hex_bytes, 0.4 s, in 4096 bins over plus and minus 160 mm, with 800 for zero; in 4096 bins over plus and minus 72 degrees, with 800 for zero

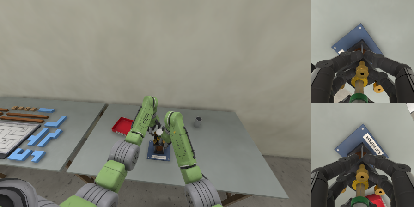R 71 669 393, -8 99 8, -69 0 -72, 5, tips 19 -12 144, 18 9 143, -18 17 146, -18 -18 146. L -9 670 485, 9 99 -7, 69 -1 72, 1, tips 18 10 144, 18 -7 143, -18 -18 146, -18 18 147. Base. Camera 846, 0 64 76, 100 0 0

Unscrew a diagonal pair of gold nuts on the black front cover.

7F67A28087B97FD5ACE0080079581D8008A382C80089B82B80076B82C7FC7AF8007B88055A8E3680087F81C80074A82F80076A830800892832800800800
